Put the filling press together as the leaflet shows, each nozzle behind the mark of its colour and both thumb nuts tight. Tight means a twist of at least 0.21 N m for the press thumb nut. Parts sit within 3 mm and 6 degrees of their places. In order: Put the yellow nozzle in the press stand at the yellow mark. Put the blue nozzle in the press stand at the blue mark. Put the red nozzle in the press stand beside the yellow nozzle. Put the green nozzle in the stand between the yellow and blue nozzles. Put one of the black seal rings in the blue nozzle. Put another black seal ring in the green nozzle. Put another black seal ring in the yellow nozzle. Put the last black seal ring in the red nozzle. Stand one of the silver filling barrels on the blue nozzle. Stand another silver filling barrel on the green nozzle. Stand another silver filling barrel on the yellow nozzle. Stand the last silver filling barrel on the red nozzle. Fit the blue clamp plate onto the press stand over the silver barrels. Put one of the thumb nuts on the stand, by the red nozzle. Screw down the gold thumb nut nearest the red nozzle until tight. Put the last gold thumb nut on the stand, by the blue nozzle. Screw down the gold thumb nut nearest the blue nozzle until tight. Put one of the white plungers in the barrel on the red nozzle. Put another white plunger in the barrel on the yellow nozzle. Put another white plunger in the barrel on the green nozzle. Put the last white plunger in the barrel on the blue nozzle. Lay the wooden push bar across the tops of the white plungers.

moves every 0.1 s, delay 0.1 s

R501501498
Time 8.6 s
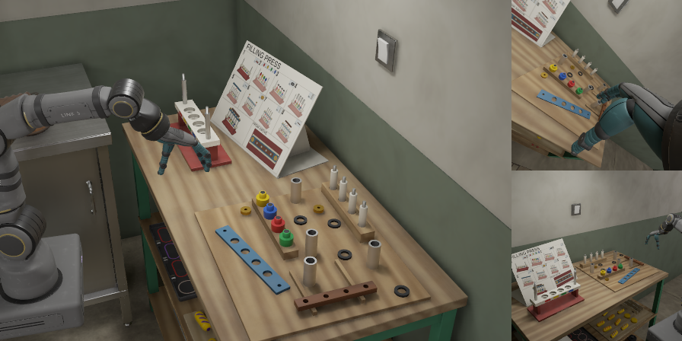C533 R461699557500600500597500523081t513490603i518589604m503590605e363676551

R501499499
R501494499e497492501
R501485499e497484501
R501477498e498476501
R501470498e499474501
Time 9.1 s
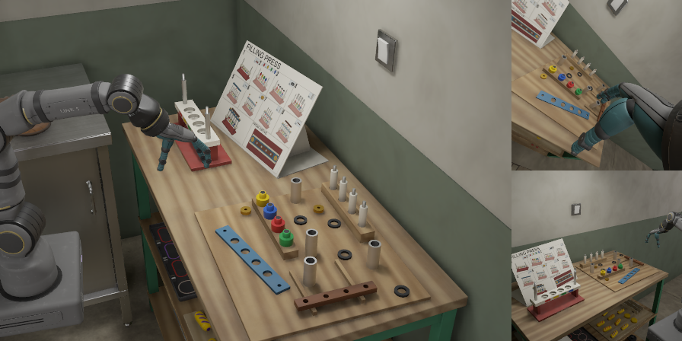C533 R461694557501600500597500523081t513490603i518589604m503590605e363672551

R501471498e499474501
R501474499e498474501
R502475499e497474501
R502475499e497473501
R502475498e497473501
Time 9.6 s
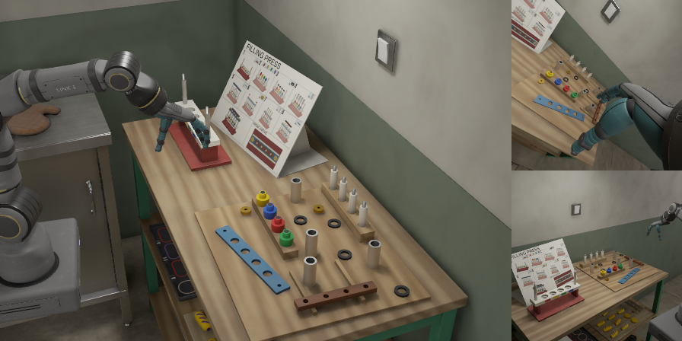C533 R461682557500600500597500523081t513490603i518589604m503590605e363660551

R501475498e496473501
R501476498e496473501
R501479499e495473501
R501486499e495479501
hold
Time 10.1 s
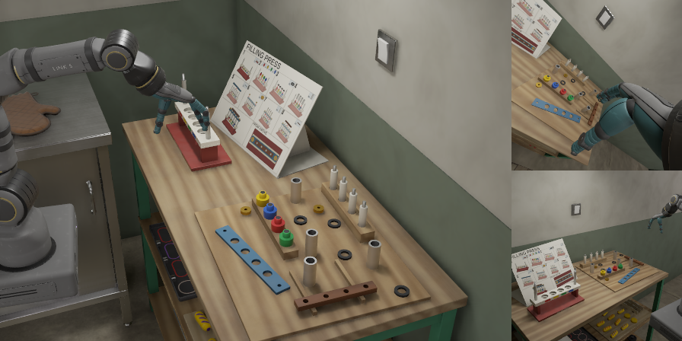C533 R461672557501600500597500523081t513490603i518589604m503590605e363649551

hold
hold
hold
B503501501
B512505506
B525512513
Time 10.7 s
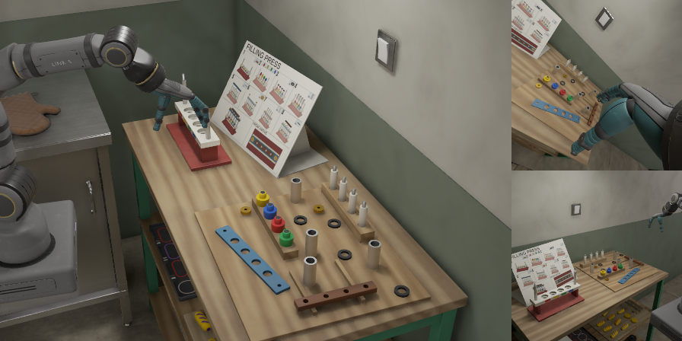C533 R461671557501600500597499523081t513490603i518589604m503590605e364648552

B538518519
B548523523
B553525526
B554526527
B550524525
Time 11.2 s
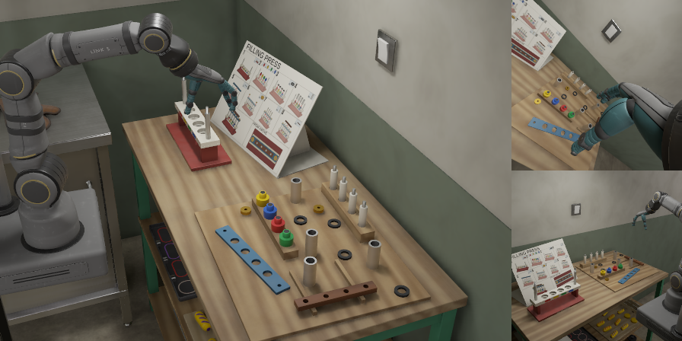C533 R480671583500600500595500531081t513490603i518589604m503590605e384648571

B542520521
B531514516
B518508509
hold
hold
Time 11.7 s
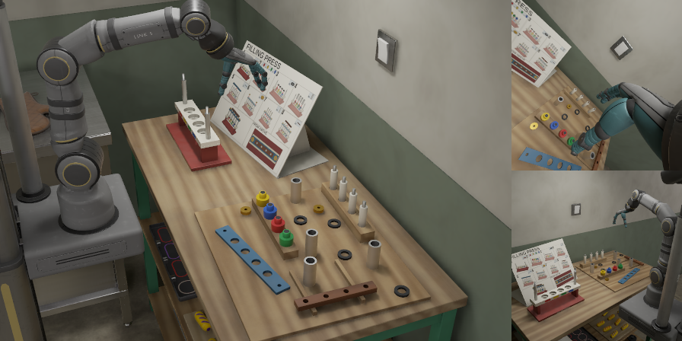C533 R494672602500600500593500536081t513490603i518589604m503590605e395648582

hold
hold
hold
hold
hold
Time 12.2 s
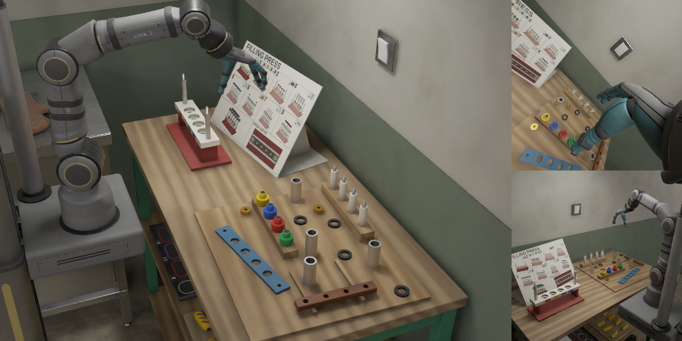C533 R492671602500600500593500536081t513490603i518589604m503590605e394648582

R502512501500498500500t500505501i500495501m500494500
R505525505500496500500t500511501i500489501m500489500
R508543509500493500500t500511501i500488501m500488500
R510555511501491500500t500512500i500489500m500488500
R512564512501490500500t500511500i500489500m500488500
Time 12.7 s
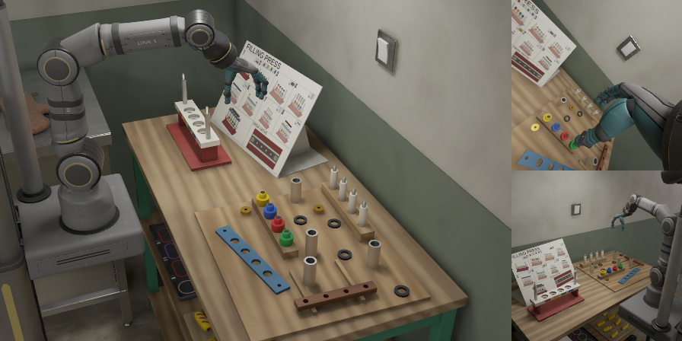C533 R495683605500600500590500543062t513502605i518576606m503577605e395648582

R513567513500489500500t500512500i500489500m500488500
R513568513500489500500t500502500i500497500m500495500
R512569514500489500500t500510499i500495499m500497499
R512569514501489500500t500501500i500497500m500498500
R512569513501489500500t500504500i500495500m500496500
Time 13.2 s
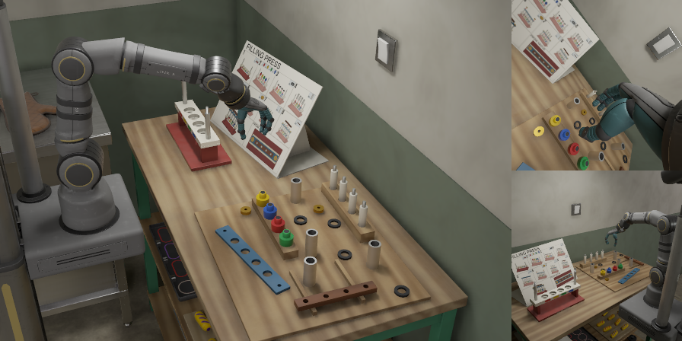C533 R500712611500600500582500557039t513514604i518565605m503566605e405649583

R512569512500489499500t500505500i500496500m500498500
R512569512500489499500t501519496i500488498m500494499
R510567510500489499500t500502500i500498500m500499500
R507564507501490500500i500503500
R504555503501493500500i500506501
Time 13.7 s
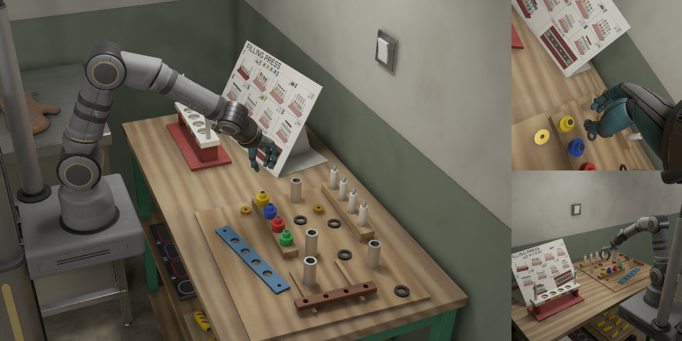C533 R505741617500600500572500570028t513520604i518559605m504562605e422654585

R501545501
R500528500500498499500t500498500
R499514499
hold
R499501498500500500500
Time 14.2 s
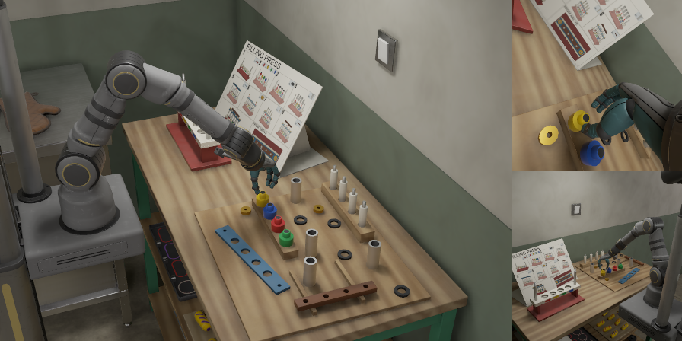C533 R506753617500600500569500572034t513516604i518563605m504563605e429657584

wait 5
R499501498
hold
hold
hold
R499506499
R498511499
R498515499
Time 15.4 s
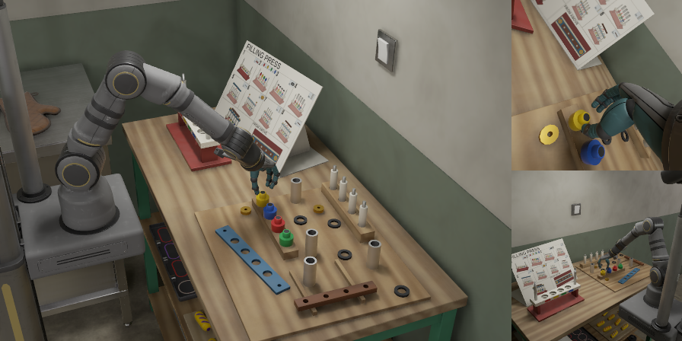C533 R506753617500600500569500572034t513516604i518563605m504563605e430658584

R499514498
R500510498
hold
hold
hold
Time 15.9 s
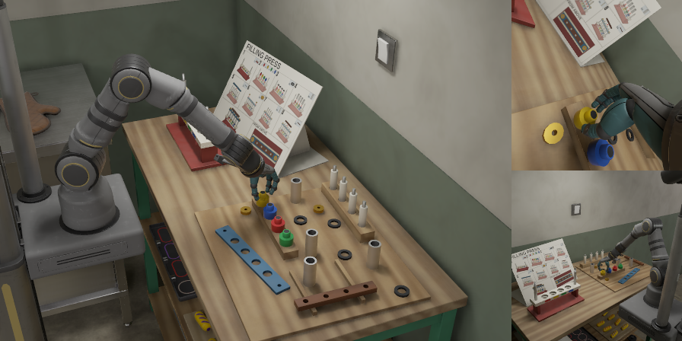C533 R506757617500600500569500572034t513516604i518563605m504563605e432659583

Rt500503500i500497500m500498500
Rt500505500i500495500m500495500
Ri500495500
Rt500504500i500494500m500495500
Rt500504500i500494500m500495500
Ri500494500m500495500
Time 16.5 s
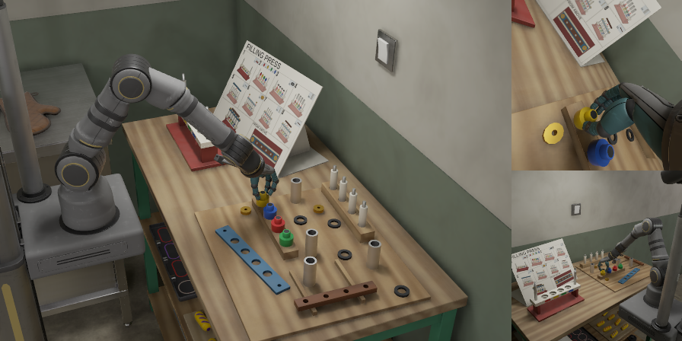C533 R506757617500600500569500572021t513522604i518555606m504556605e432659583

Rt500504500i500494500m500495500
Rt500504500m500495500
Rt500499500i500499499m500495500
Rm500495500
Rm500495500
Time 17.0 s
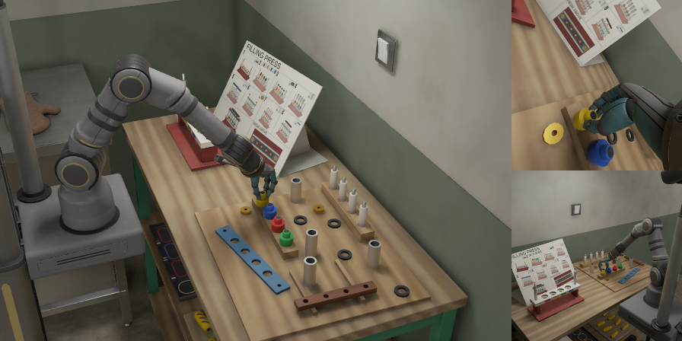C533 R506757617500600500569500572016t513522605i518552605m504549605e432659583

Rt500505499i500497499m500500499
Rt501510498i500495499m500500499
Rt501513497i499492498m500499499
R499500498t501511497i499493498
R499493499t500507498i499494498
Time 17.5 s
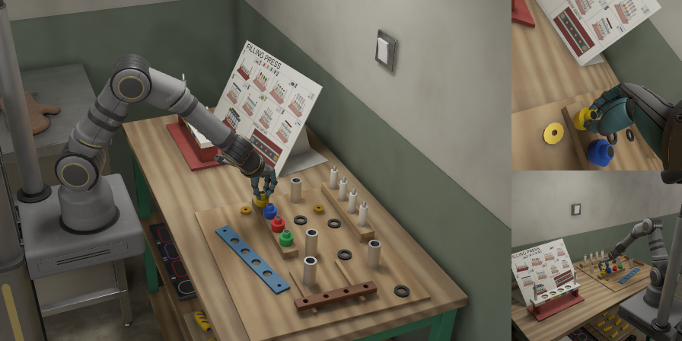C533 R506757617500600500569500572013t513525604i518552605m503550605e432659583

R499484499
R499473500
R498464502m500498499
R494456512
R490452524
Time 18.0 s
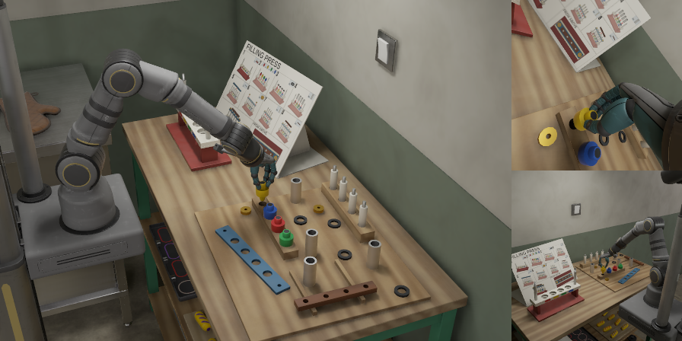C533 R505746619500600500569500572014t512524604i517552605m503549605e425655585

R485456540
R481463550
R478473558
R476480561t501509498i500493498
R476485563t501510498m500497499
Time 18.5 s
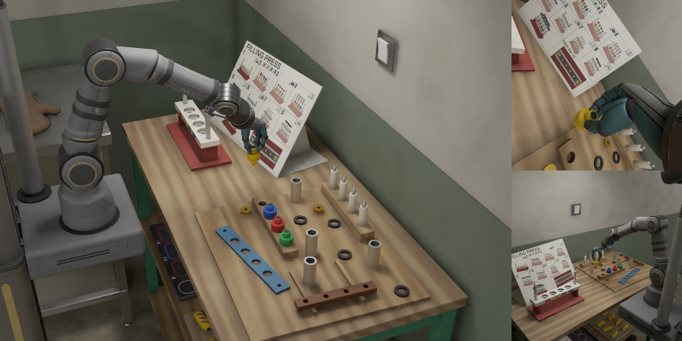C533 R497731640500600500569500572014t512524604i517551605m503549605e415651590

R475486564t501511497i500492497
R475487564501500500500
R474488564
R473490563t502511497i499492498
R471491563t501507499i499494499m501498499
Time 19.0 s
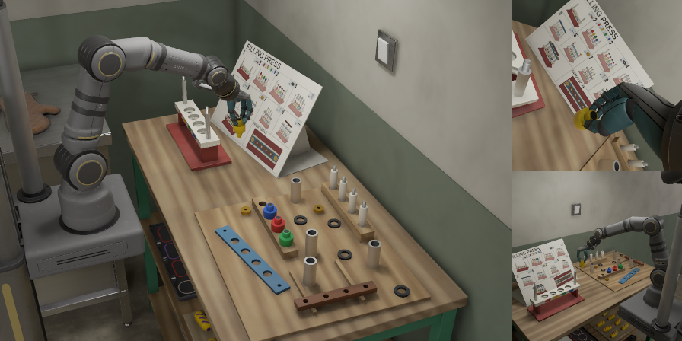C533 R487725668500600500569500572013t512525604i518551605m503549605e414652597

R470493562
R467495561
R464499559t501509498i500493498
R460503557t502511497
R456509553t502510497
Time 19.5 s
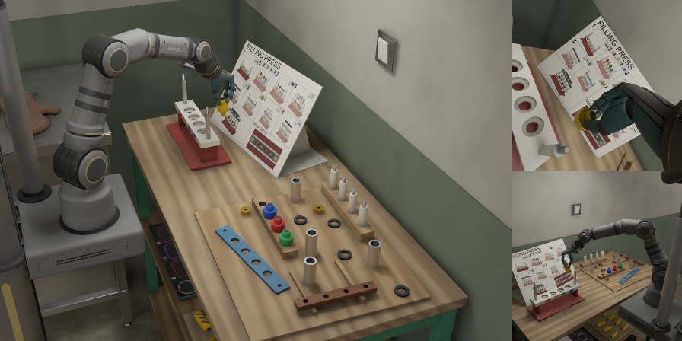C533 R473723695500600500569500572013t512524605i518551606m504549605e413656609

R453515549
R452520543t501511497i499492497m500497499
R455523538
R465527527
R477528517
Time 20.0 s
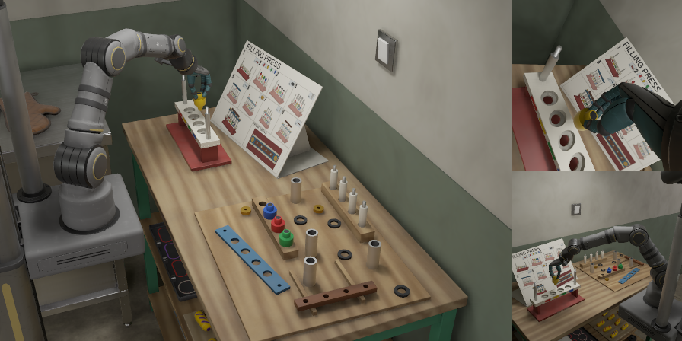C533 R454732714500600500569500572013t512524604i517551605m504549605e408662621

R488521507
R495511502t501507498i500494498m500498499
hold
hold
Rt501508498m500499499
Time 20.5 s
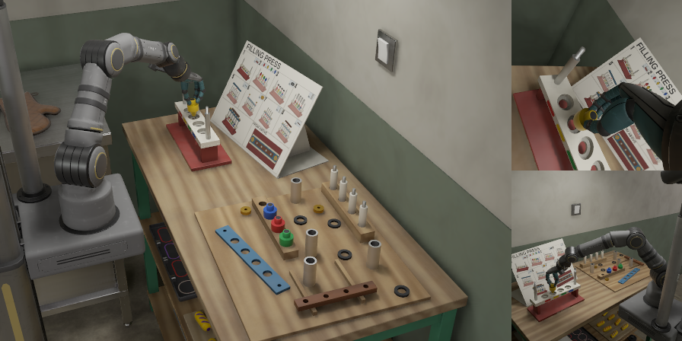C533 R451737716500600500569500572013t512524604i518551605m504549605e407664624

hold
hold
hold
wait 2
R500506497501500502500
R501512496502500503500
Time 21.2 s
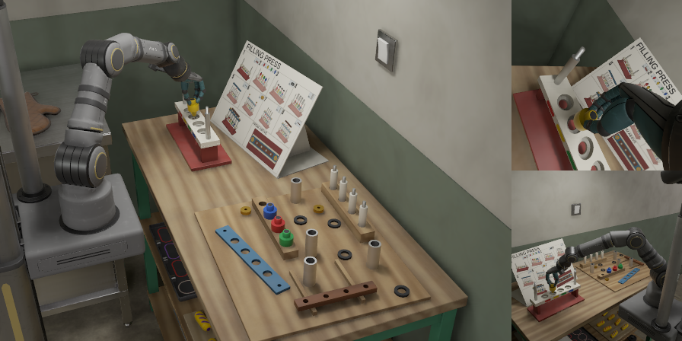C533 R451737716499600501569500572014t512524604i518551605m503549605e407664624

R501517496502500503500
R500516497
R499511498
R499506498
R499505498
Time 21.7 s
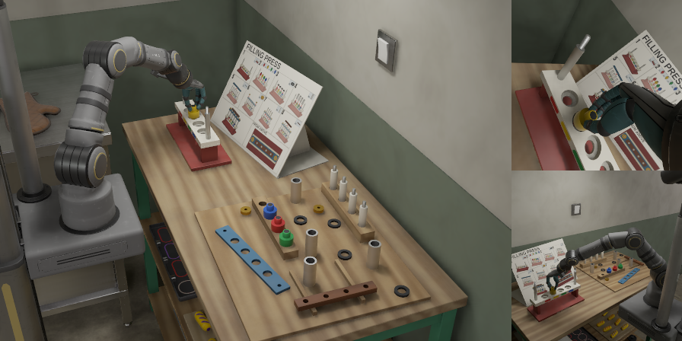C533 R452743716497600502569501572014t512524604i518551605m503549605e408665625

R499506498
R499508498
R500508498
hold
hold
